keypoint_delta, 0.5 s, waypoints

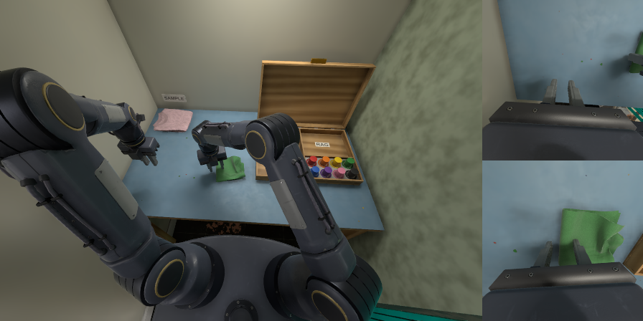R -109 681 435, 7 100 0, 97 -7 23, 41. L -342 567 387, 0 100 0, 100 0 -6, 22. Base. Head 5 55. Camera 708, 0 82 57, 100 0 0

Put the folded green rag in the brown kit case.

R501514499499499501499499501 L500500500505500500496500500 B500500500 E499500
